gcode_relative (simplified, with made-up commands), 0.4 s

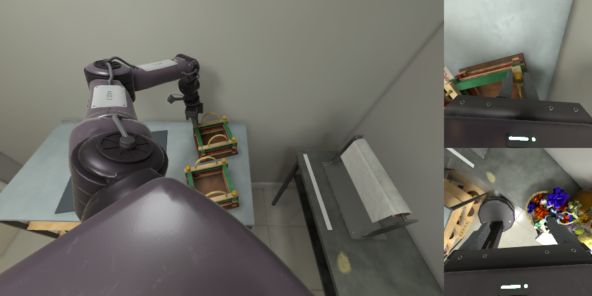R 378 -346 414, 0 0 -100, 0 -100 0, 110. L 399 615 100, 1 1 -100, 69 73 2, 18. Base. Head 50 52. Camera 98 54 698, 40 48 -79, 77 -64 0

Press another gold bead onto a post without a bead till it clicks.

T1 G91 G1 X0.3 Y-0.1 Z-0.1
T2 G91 G1 X0.0 Y0.0 Z-1.2 A0.0 B0.0 C0.0 S0.3
